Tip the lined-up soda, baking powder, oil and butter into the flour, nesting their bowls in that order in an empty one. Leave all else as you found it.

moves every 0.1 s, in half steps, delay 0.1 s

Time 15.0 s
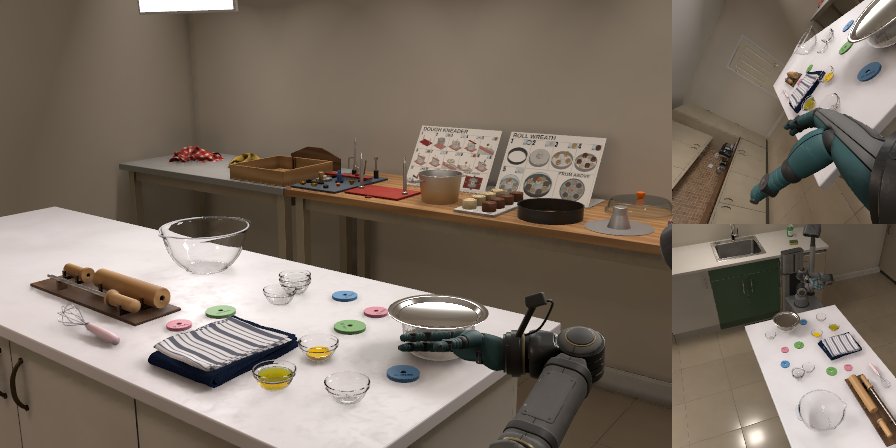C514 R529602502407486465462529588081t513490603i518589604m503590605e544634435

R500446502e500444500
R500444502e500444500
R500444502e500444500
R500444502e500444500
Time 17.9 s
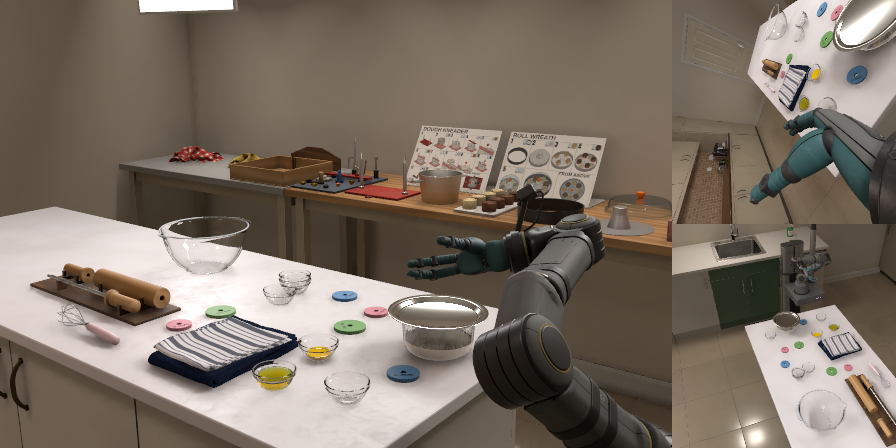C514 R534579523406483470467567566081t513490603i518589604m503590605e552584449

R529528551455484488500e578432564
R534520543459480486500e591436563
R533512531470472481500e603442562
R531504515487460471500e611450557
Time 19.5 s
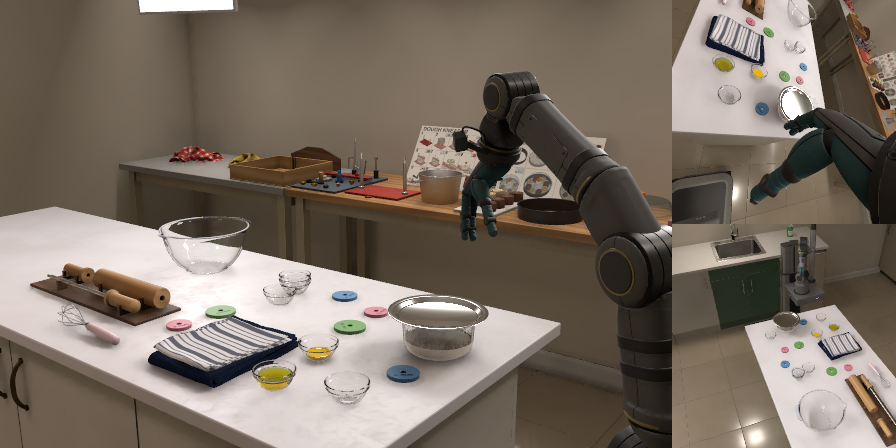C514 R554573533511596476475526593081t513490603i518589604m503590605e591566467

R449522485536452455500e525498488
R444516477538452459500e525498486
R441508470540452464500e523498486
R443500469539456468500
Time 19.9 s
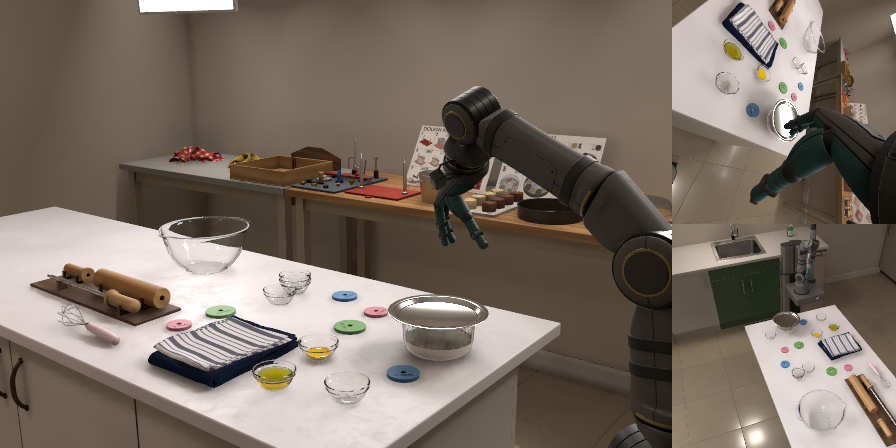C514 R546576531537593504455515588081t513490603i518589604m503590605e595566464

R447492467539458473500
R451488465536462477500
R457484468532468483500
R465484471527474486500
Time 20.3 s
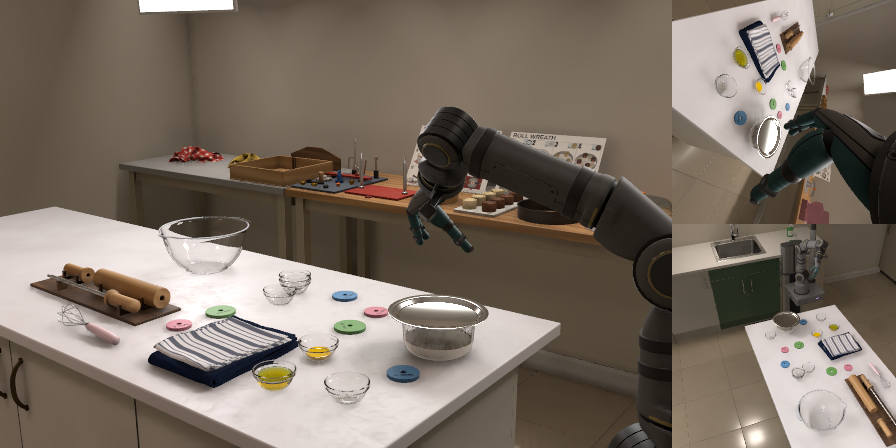C514 R538574526546583532438504578081t513490603i518589604m503590605e599566463

R472488477521480490500
R481492484513486493500
R491496493506492497500
hold
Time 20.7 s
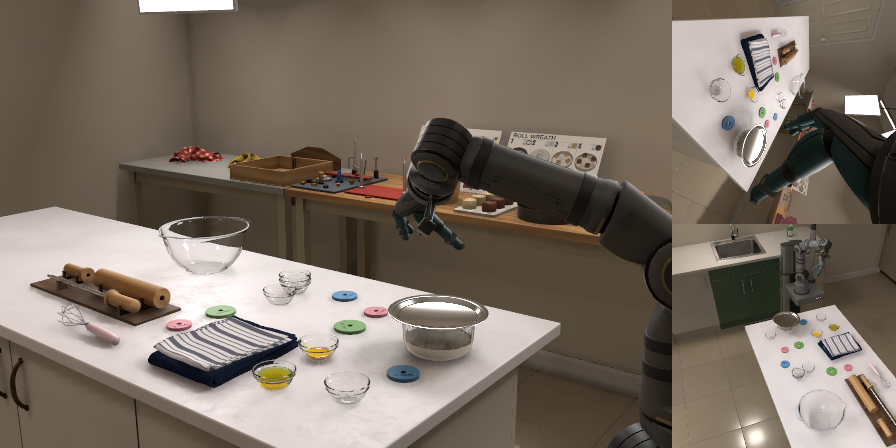C514 R534572523546577544431500572081t513490603i518589604m503590605e600566462

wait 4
R500498504
hold
hold
hold
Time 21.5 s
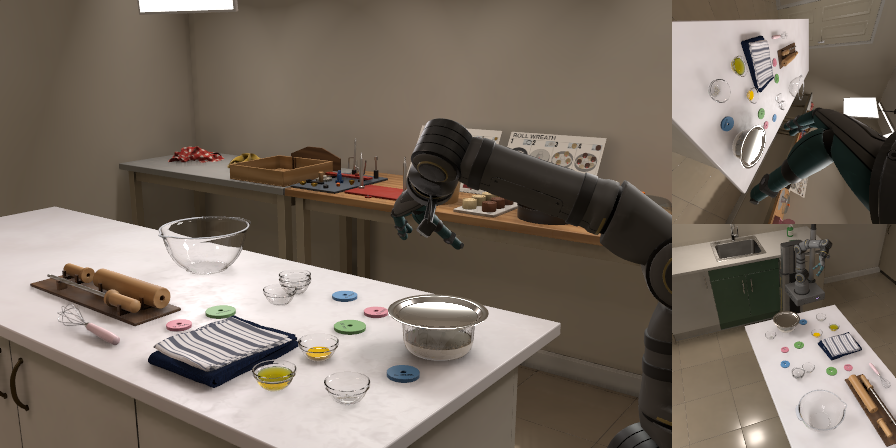C514 R534572524546577545430500572081t513490603i518589604m503590605e600566462

hold
B500496500
B500490500
B500483500
B500477500
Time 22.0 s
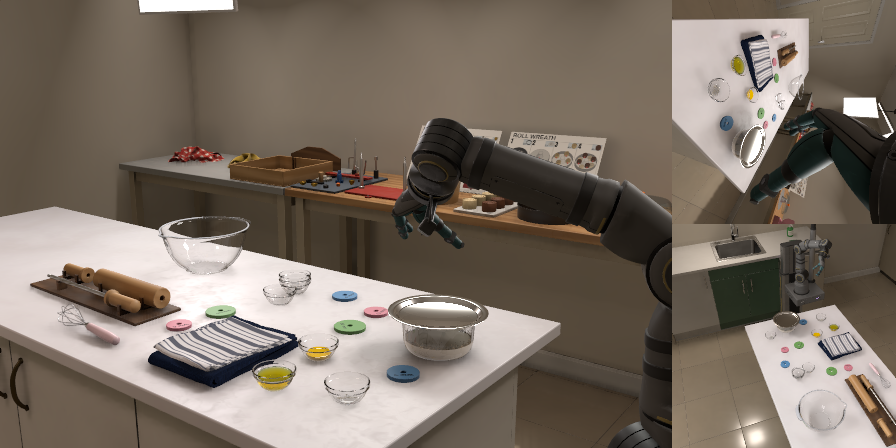C514 R535572526546577545430500572081t513490603i518589604m503590605e602566466

B500471500
B500465500
B500459500
B500454500
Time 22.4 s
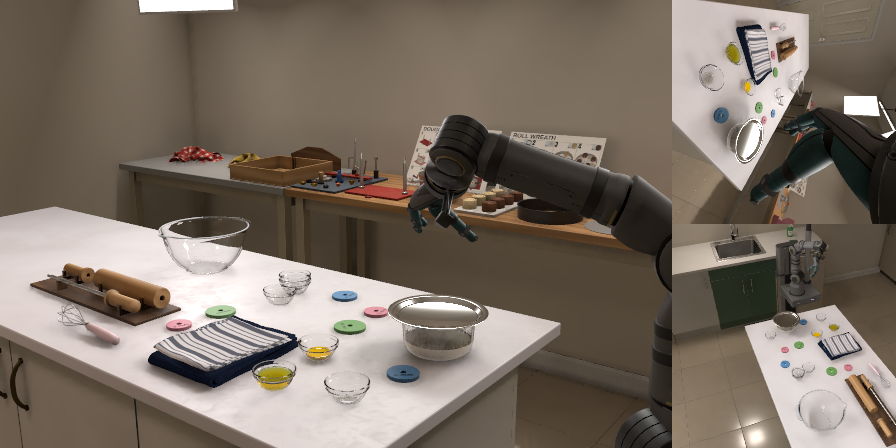C514 R543572537546577545430500572081t513490603i518589604m503590605e611566478

B500450500
B500445500
B500441500
B500437500
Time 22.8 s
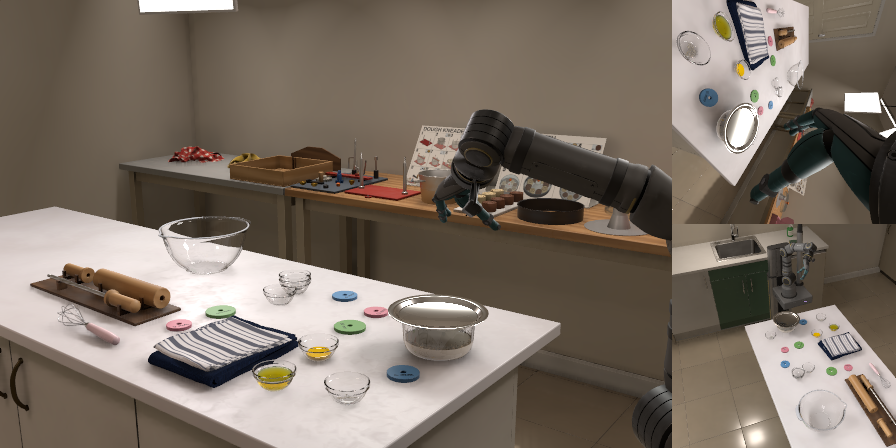C514 R557572555546577545430500572081t513490603i518589604m503590605e625566497

B500434500
B500431500
B500429500
B500428500
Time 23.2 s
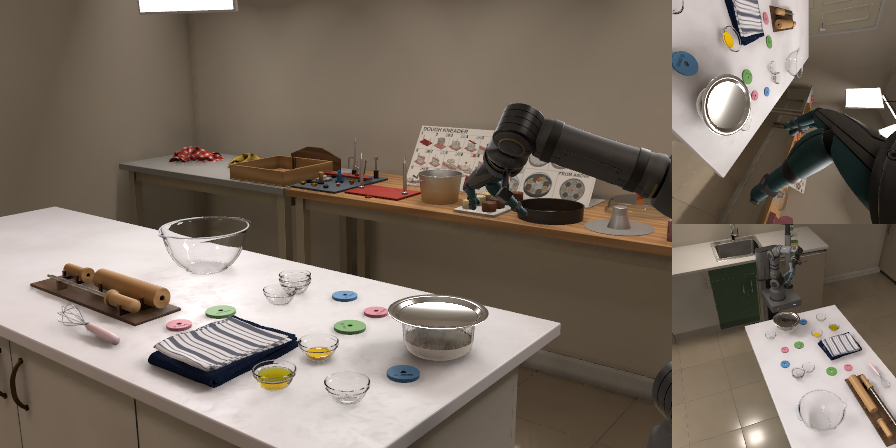C514 R574572578546577545430500572081t513490603i518589604m503590605e642566521

B500427500
B500427500
B500427500
B500427500
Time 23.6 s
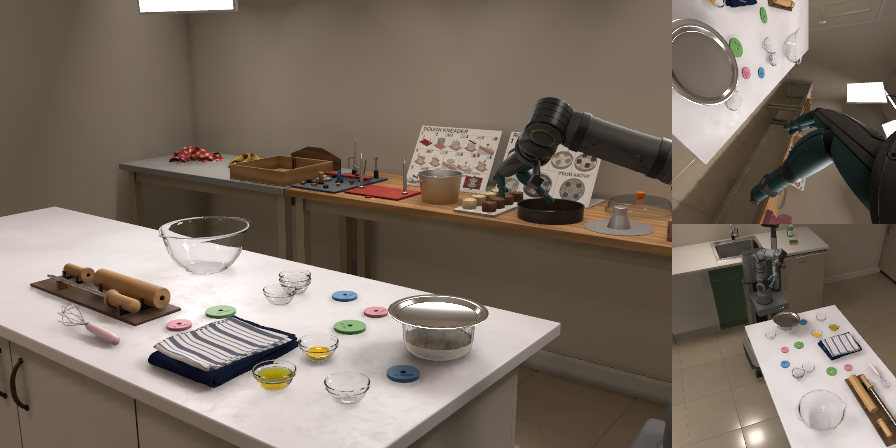C514 R592572604546577545430500572081t513490603i518589604m503590605e661566546

B500428500
B500431500
B500434500
B500436500
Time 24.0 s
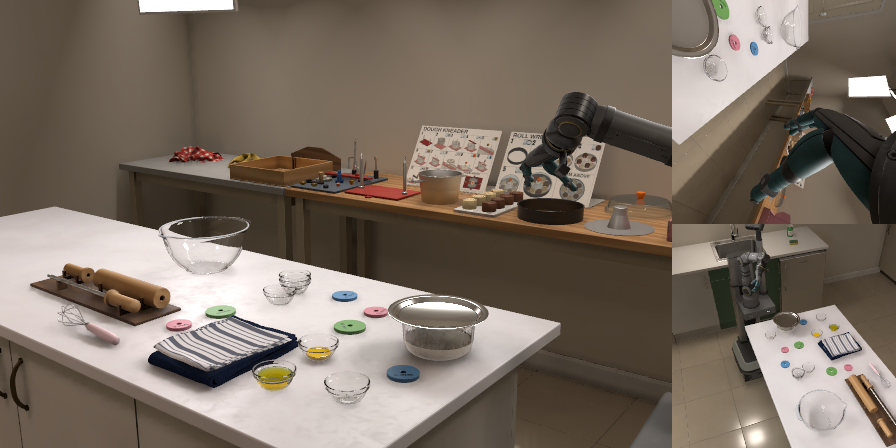C514 R611572629546577545430500572081t513490603i518589604m503590605e679566571

B500439500
B500443500
B500448500
B501453500
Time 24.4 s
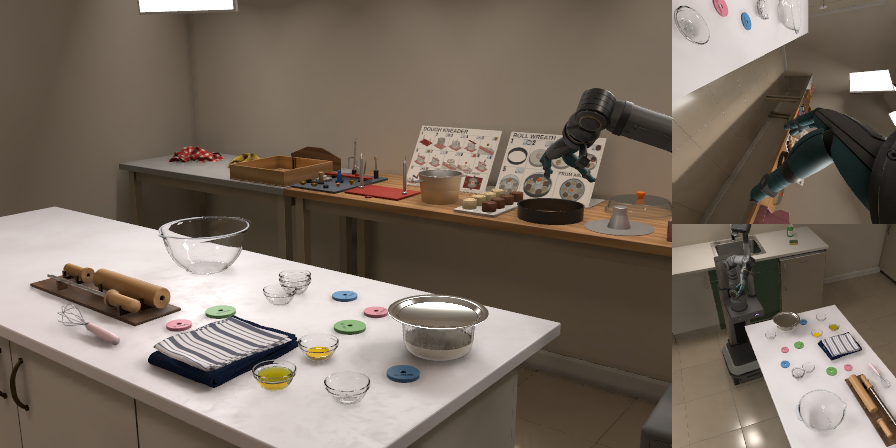C514 R626572650546577545430500572081t513490603i518589604m503590605e693566591

B501458500
B500463500
R498500500 B500469500
B500475500
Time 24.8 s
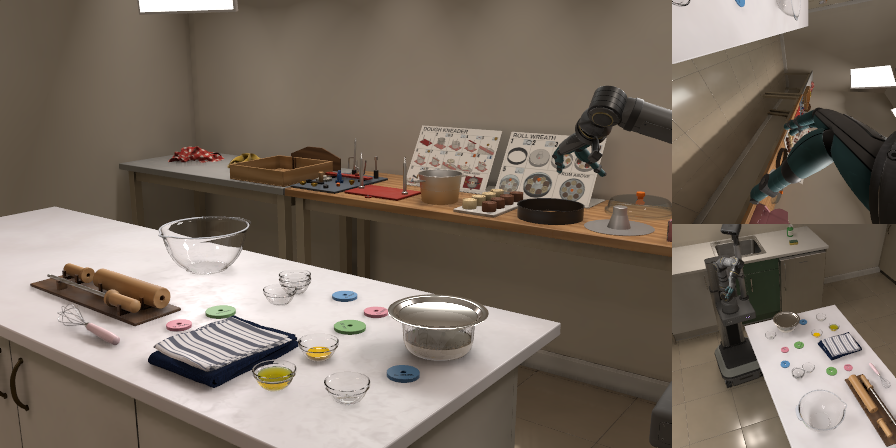C514 R636572665546577545430500572081t513490603i518589604m503590605e703566604

B500481500
B500488500
B500494500
B500497501
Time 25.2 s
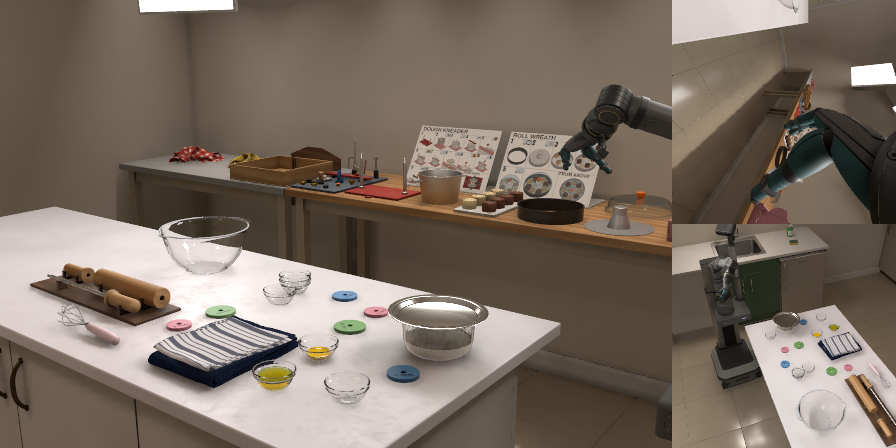C514 R640572671546577545430500572081t513490603i518589604m503590605e706566609

B502496504
B505493508
B508488512
B510484515
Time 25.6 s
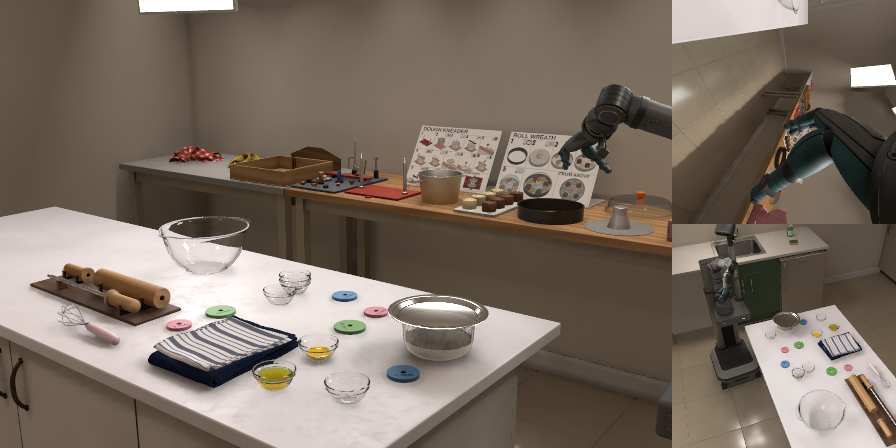C514 R639572671545577545429500571081t513490603i518589604m503590605e706566613

B512480518
B515477522
B517473526
B519469529
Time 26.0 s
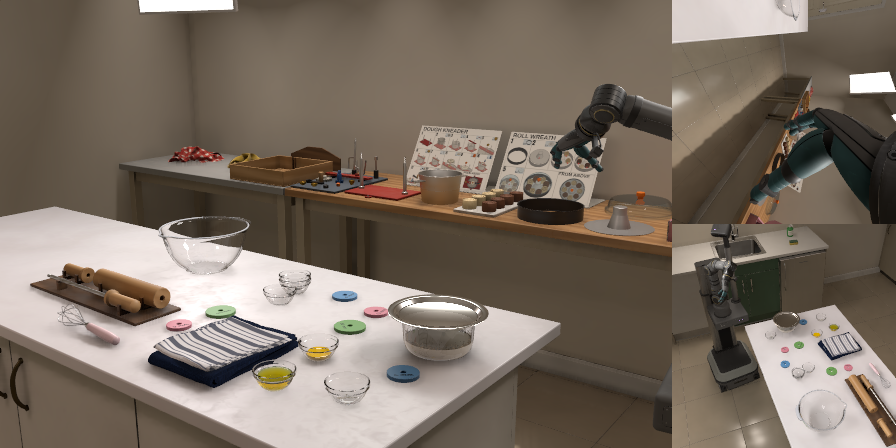C514 R635572678542577548425500566081t513490603i518589604m503590605e706566624

B522466532
B524463536
B526460539
B528457541
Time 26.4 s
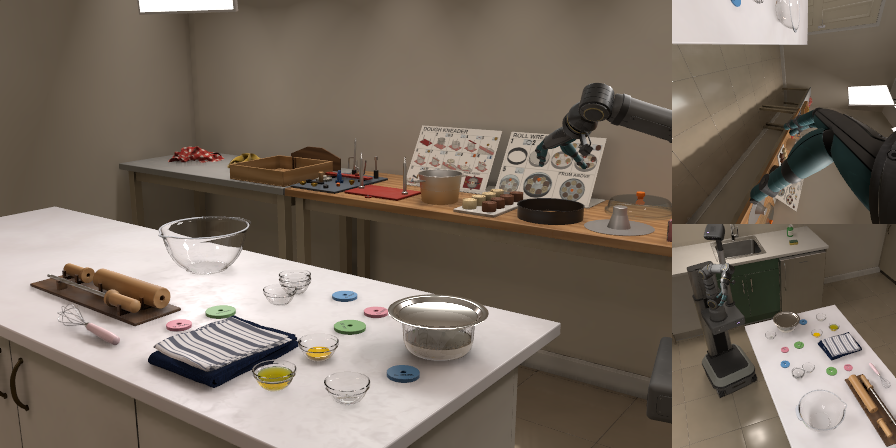C514 R628572687537577552419500558081t513490603i518589604m503590605e704566641

B530454544
B531452546
B533450548
B535447551
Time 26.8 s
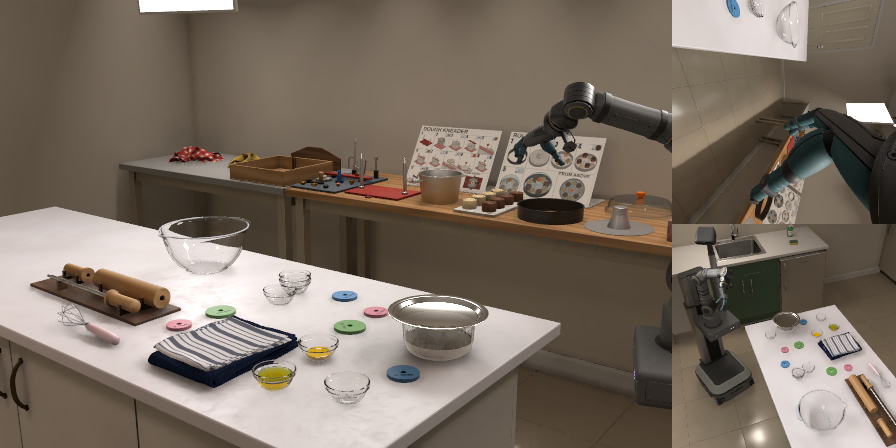C514 R618572699530577557412500547081t513490603i518589604m503590605e698566664

B536445553
B538444555
B539442556
B540440558
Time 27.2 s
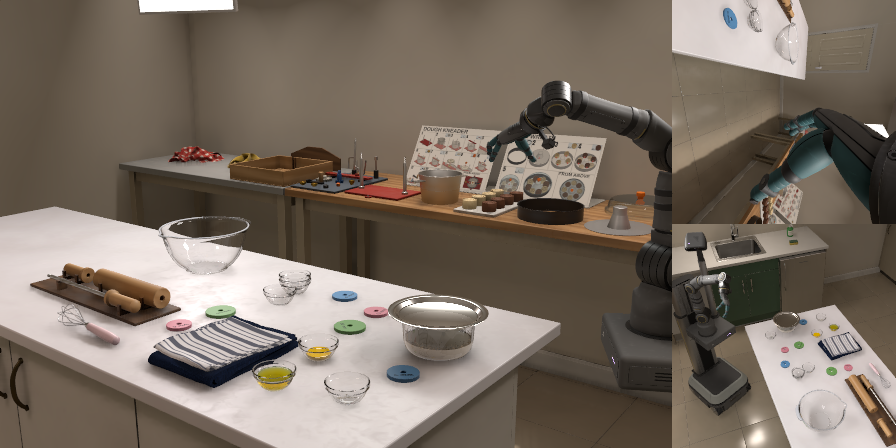C514 R603572710520577561405500532081t513490603i518589604m503590605e687566690

B540439559
B541439559
B542438560
B543438561
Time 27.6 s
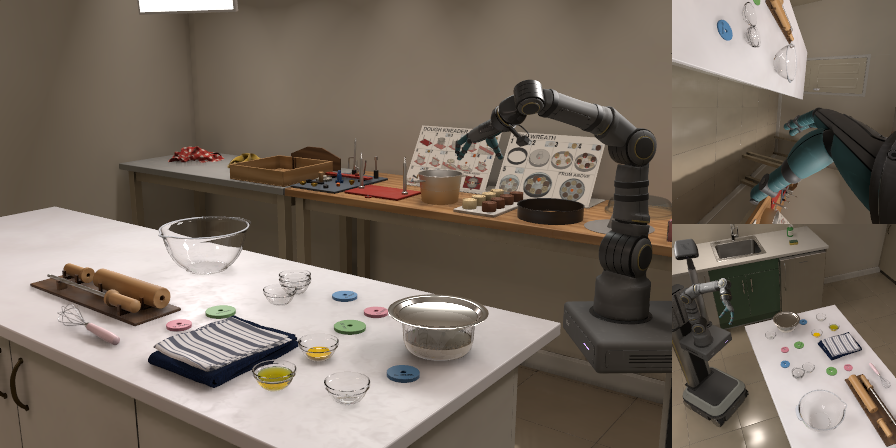C514 R584572721509577563401500515081t513490603i518589604m503590605e671566715

B542438561
B542438561
B542437560
B542438560
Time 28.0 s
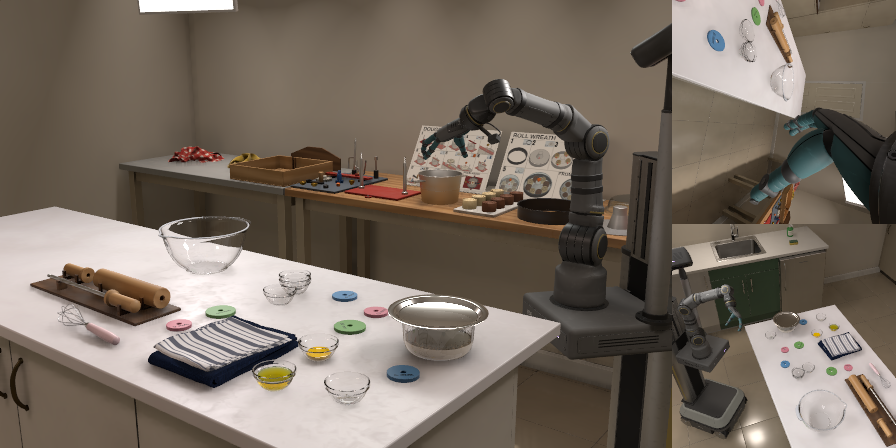C514 R564572727497577564400500496081t513490603i518589604m503590605e650566738

B541439559
B540440558
B540441557
B539442556
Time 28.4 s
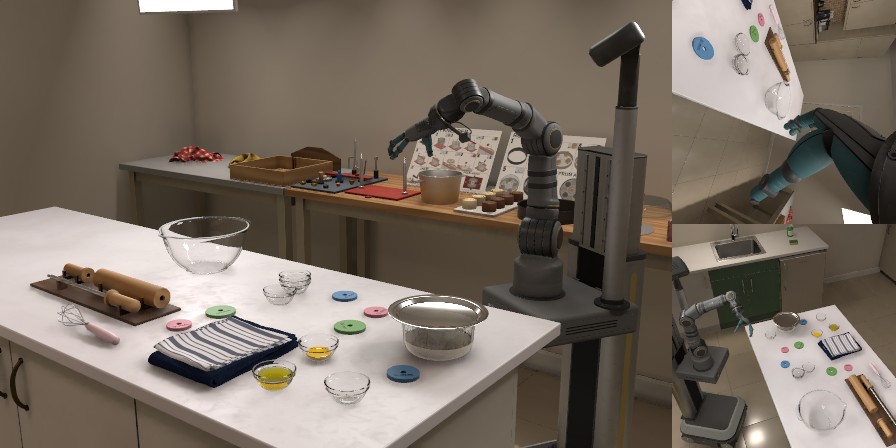C514 R543572730486577563402500478081t513490603i518589604m503590605e626566756

B537444555
B536446553
B535448551
B533450548
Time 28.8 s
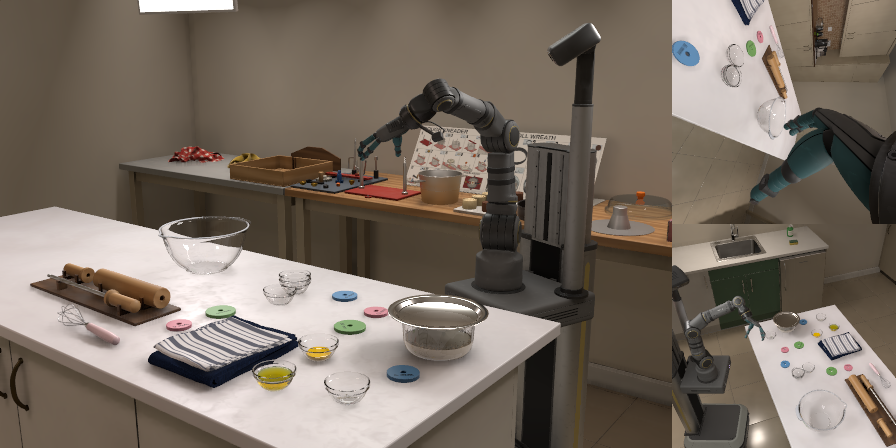C514 R524572729476577560407500463081t513490603i518589604m503590605e602566768

B531452546
B529454543
B528457541
B526461538
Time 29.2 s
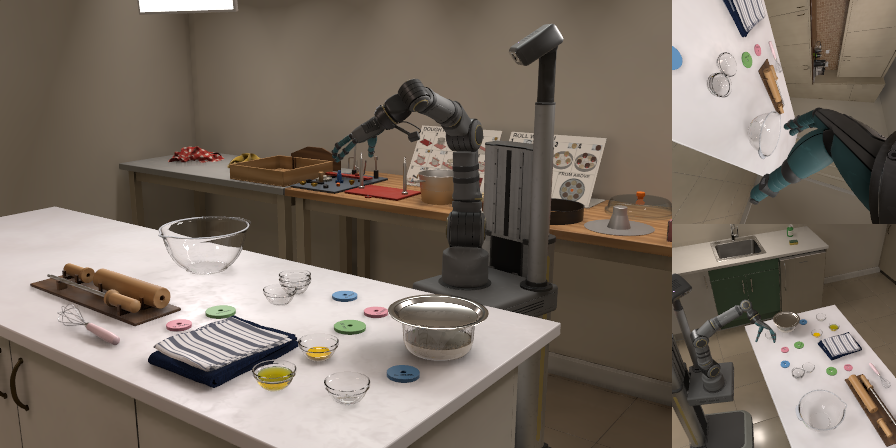C514 R508572726468577556413500450081t513490603i518589604m503590605e581566776

B523464535
B521467532
B519470528
B517473525
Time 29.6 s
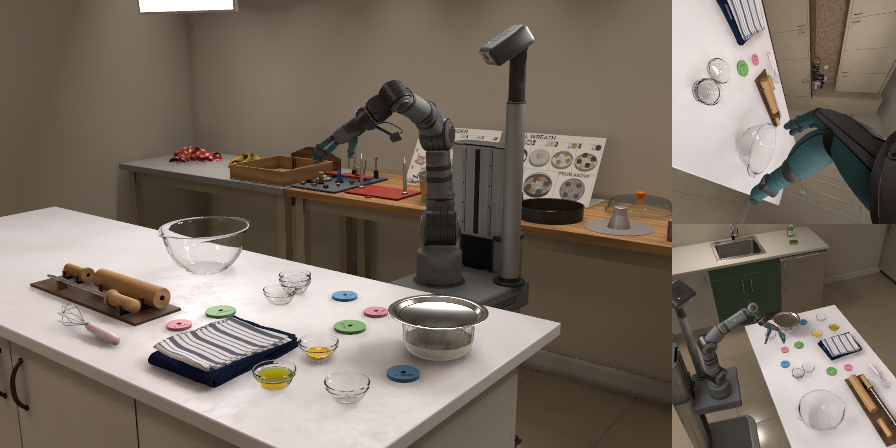C514 R496572722463577552419500442081t513490603i518589604m503590605e565566779

B514477522
B512481518
B510485514
B507489511
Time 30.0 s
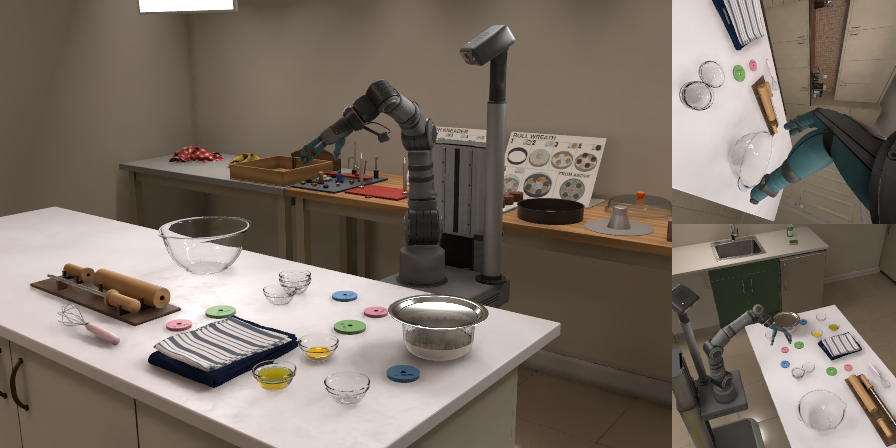C514 R489572720460577550422500437081t513490603i518589604m503590605e555566780

B504492507
B502496503
hold
hold
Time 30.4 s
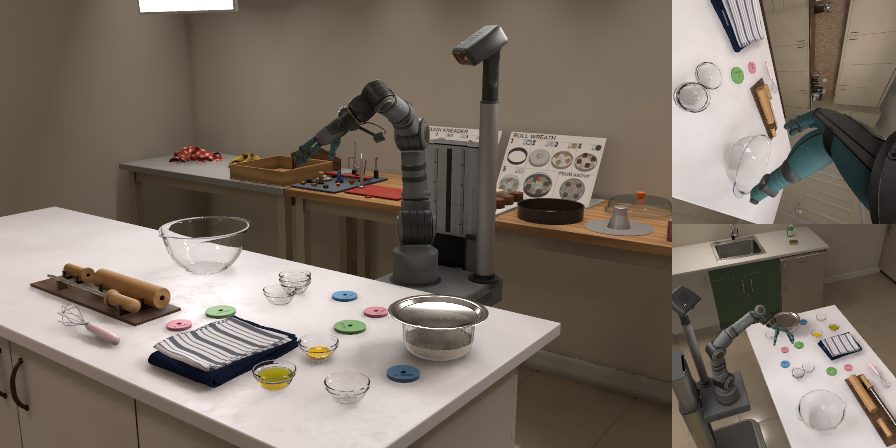C514 R487572719459577549424500435081t513490603i518589604m503590605e553566780

hold
hold
hold
Rt500496499i500505498m500502499
Rt499489494i500513493m500509495
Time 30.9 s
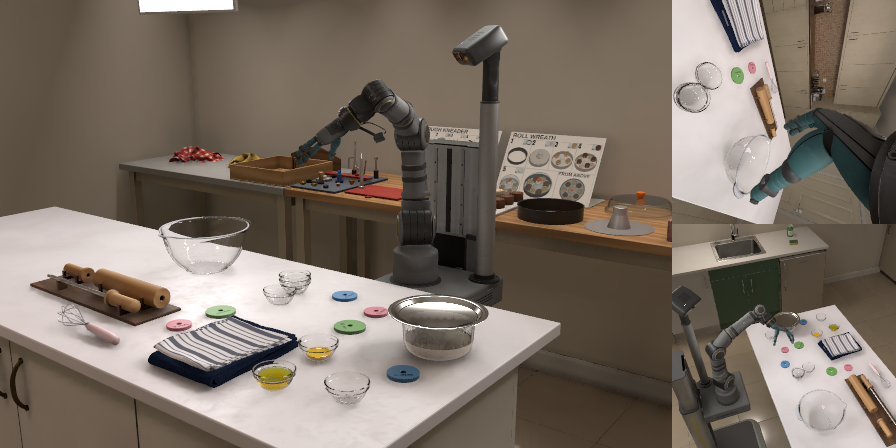C514 R488572719459577549424500435081t513489603i518590604m503590605e553566780

Rt500483490i500517489m500516490
Rt500484488i500515489m500516489
Rt500489491i500512491
Ri500508493m500507494
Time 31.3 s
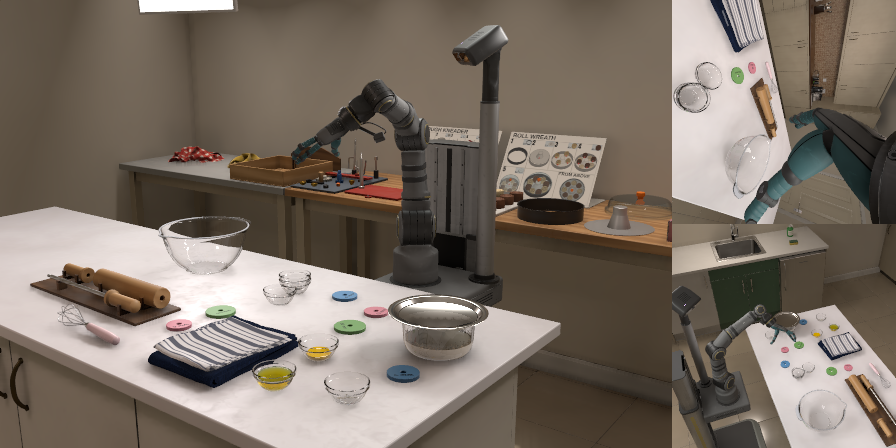C514 R488572719459577549424500435081t512471592i518606596m503607594e553566780

Rt500498497i500506494
Ri500505494
R502500496500498500500t501503503i500489506m500495504
R518500482500488500500t500508507i500486508m500489508
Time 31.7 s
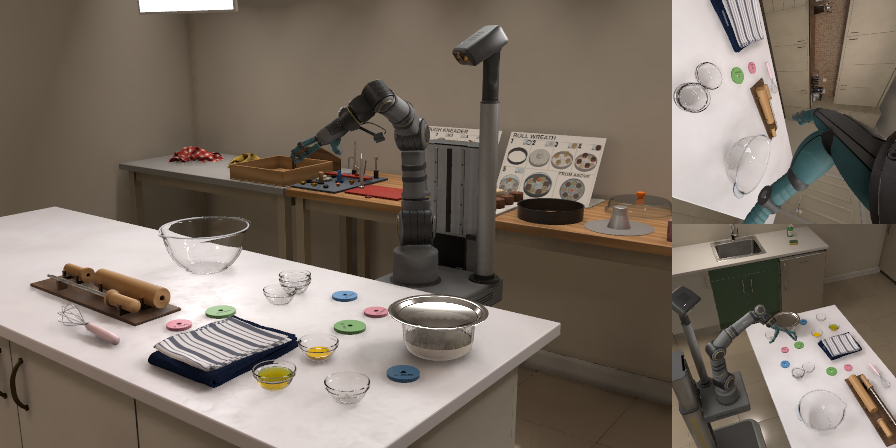C514 R488572719459577549424500435081t513470590i517607595m503609592e553566780

R540500464500478498500t500511509m500488509
R566502440500466498500t500510507m500490507
R586504422500458498500i501501499m500495503
R597506411500452498500t500505503m500497502
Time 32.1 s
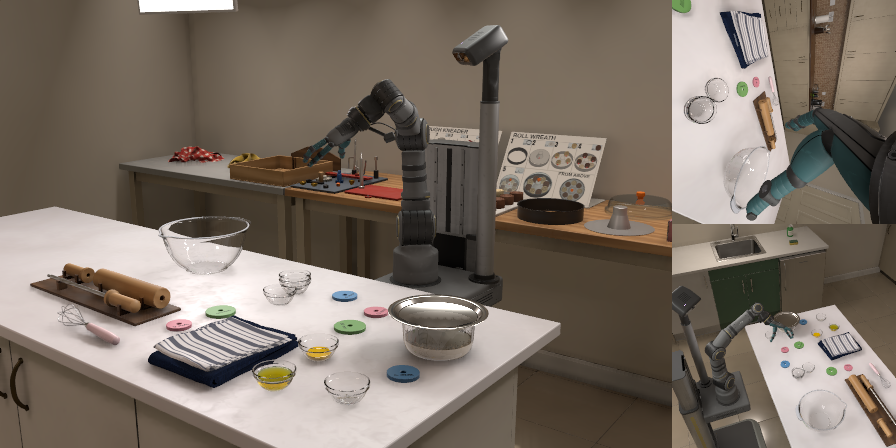C514 R497572710452577542435501424081t513481599i517592603m503597601e553566781

R599510409498452496500t500500501i500499499
R601516409498450496500t500493495i500503498m500500501
R599522409498452496500t500499499m500499500
R599528409500452496500t500503501i500506497m500499500
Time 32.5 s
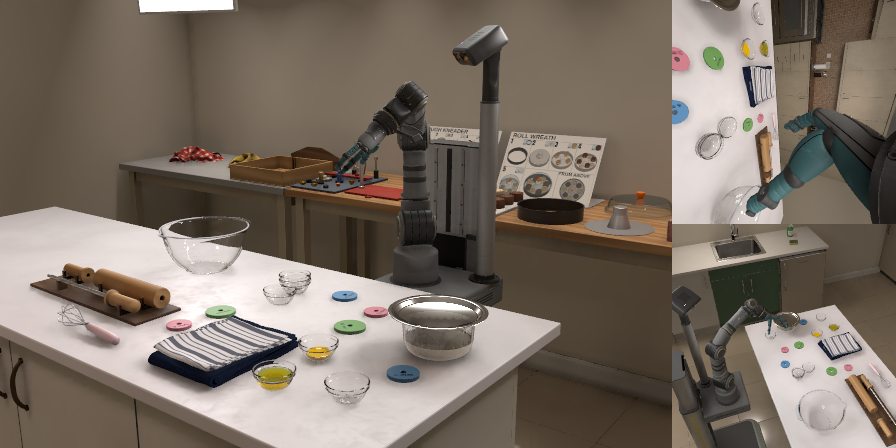C514 R513575694443578527459501409081t513479598i517590604m503596602e554565779

R597534411500452496500t501505503
R595540412500450496500
R592548414498450496500t500501500
R590558416498450496500
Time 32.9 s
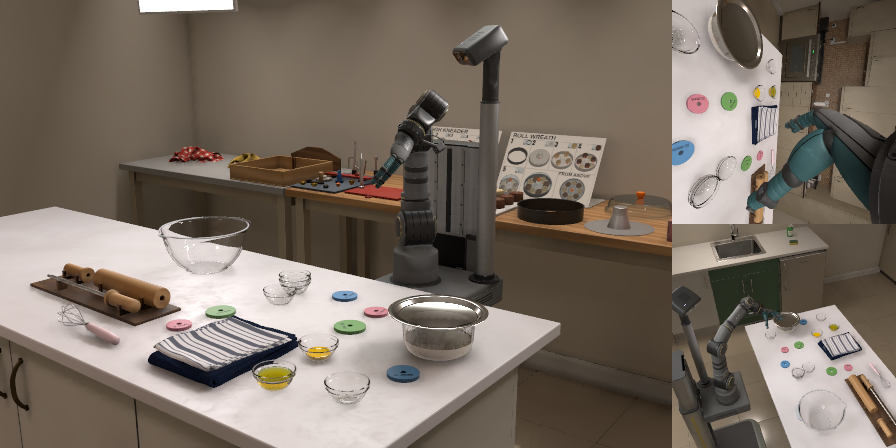C514 R529581679439579510486502401081t513484600i517592603m503595602e555565774

R586566420498450496500
R582576423498450496500
R577584429498452496500
R570594434498452496500
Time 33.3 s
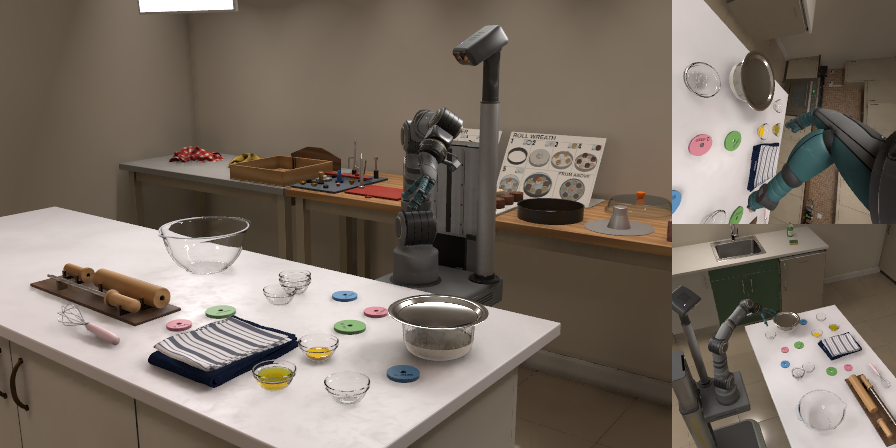C514 R544593665440580493514502401081t513484600i517592603m503595602e557566770

R564602438498450496500
R557610445500450498500
R551616451498450498500
R542622460498452496500
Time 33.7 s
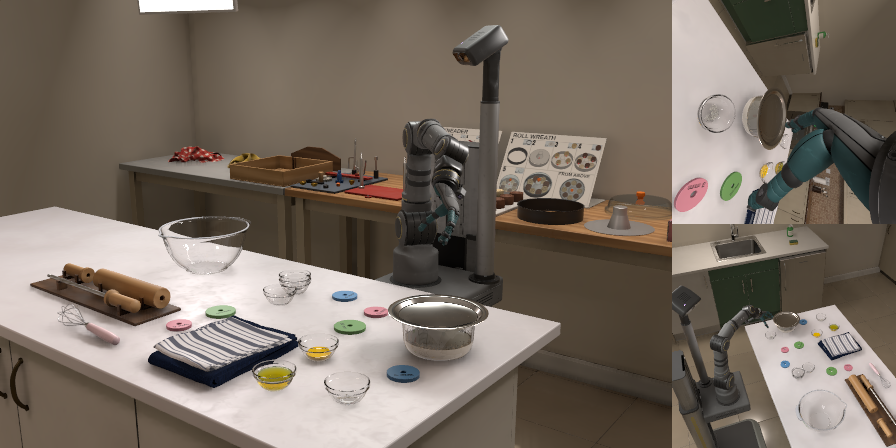C514 R555611654445580477541502409081t513484600i517592603m503595602e558566766

R533620467498454496500
R522600476500460496500
R512576483500468498500
R505546492498480498500
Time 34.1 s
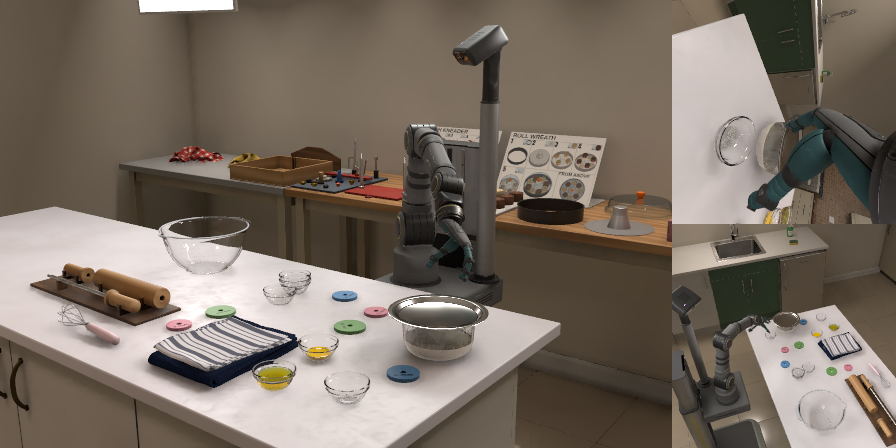C514 R560628649454582465562501421081t513484600i517593603m503595602e558568760

R500524496498488498500
hold
R498504500
R496502500500500500500
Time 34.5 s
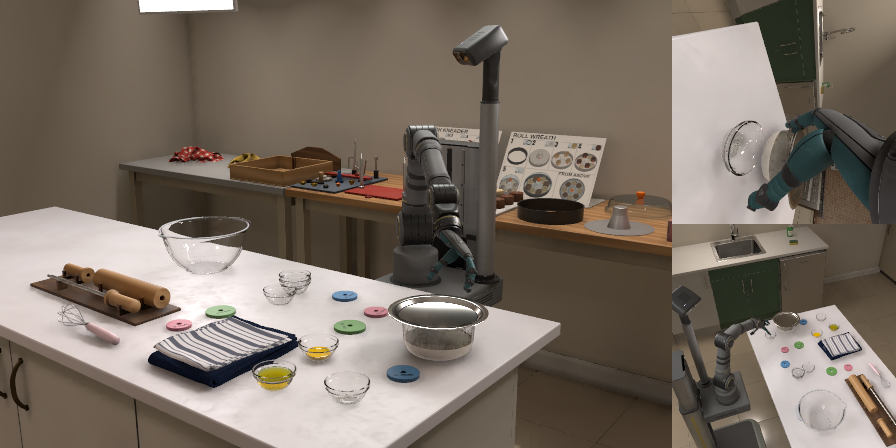C514 R561631649456582462566500425081t513484600i517593603m503595602e557568759

hold
hold
R497520494
R495542487
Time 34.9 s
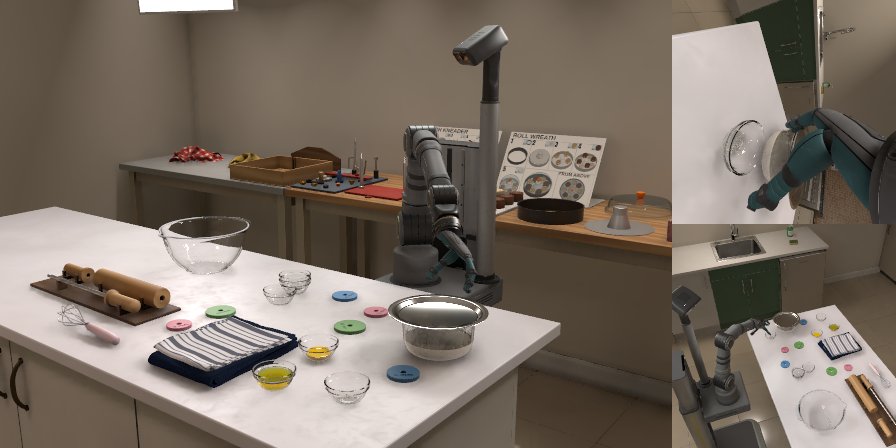C514 R561632648456581462566500425081t513484600i517593603m503595602e557568759

R495558486
R497560490
R498554496
R498546500
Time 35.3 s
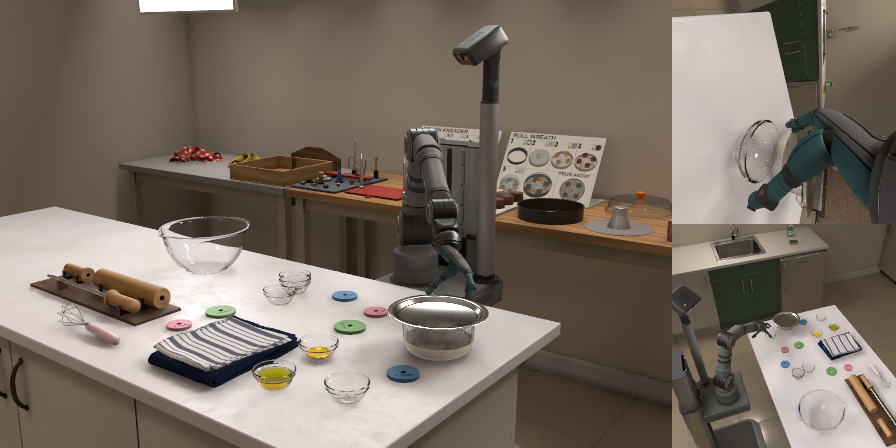C514 R560642646456581462566500425081t513484600i517593603m503595602e557570754

R498532500
R498520500
R498510500
hold
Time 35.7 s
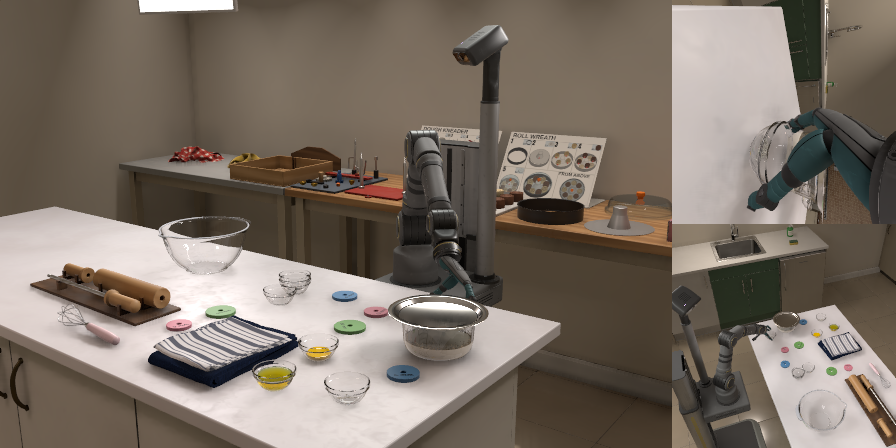C514 R560646646456581462566500425081t513484600i517593602m503595602e557570752

hold
hold
Rt499501501i500495502m500495502
Rt500509503i501497501m500491501
Rt501506502i501491503m500491501
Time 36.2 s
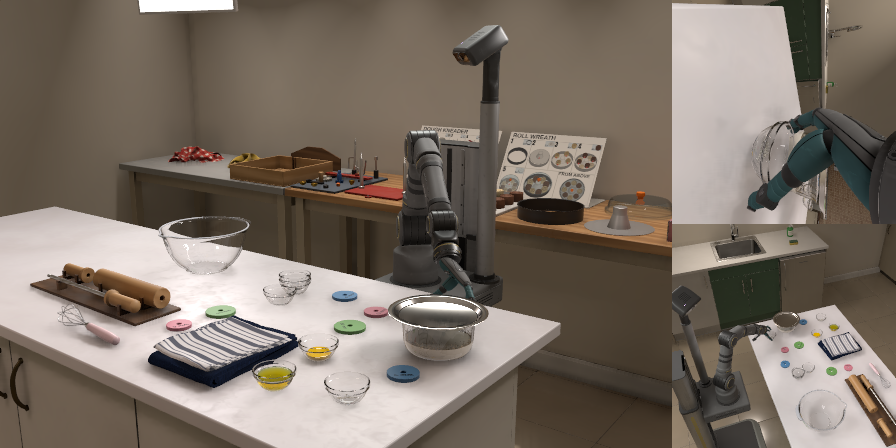C514 R560646646456581462566500425081t513486601i517589604m503591603e557571752

Rt502509503i501491503m500491501
Rt502511503i501493502m500492501
Rt501513504i501494502m500493501
Rt501513504i501493502m500493501
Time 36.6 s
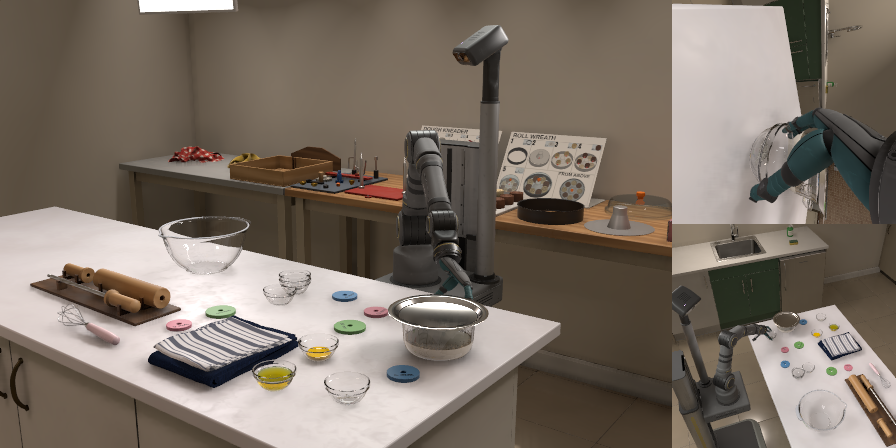C514 R560646646456581462566500425078t514491603i519583606m504580604e557570752

Rt501514503i501492502m500494501
Rt502516503m499493501
Rt503517503i500494501
Rt503516503
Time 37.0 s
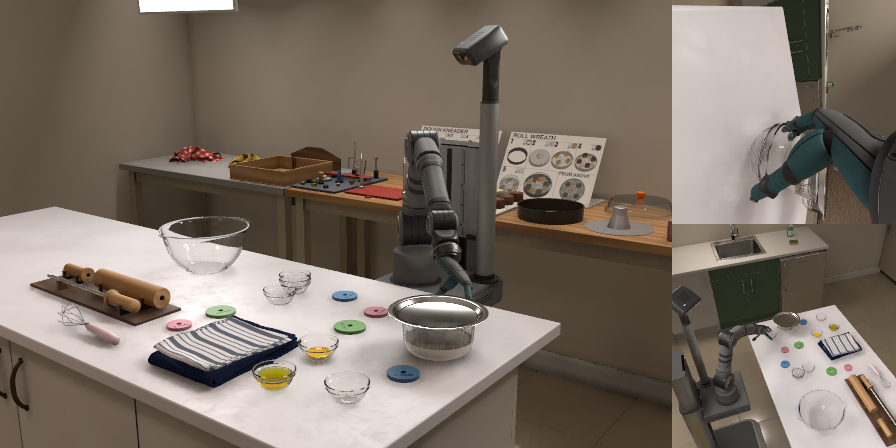C514 R560646646456581462566500425077t513491604i520583606m503578605e557570752

hold
hold
R498490502
R498476502
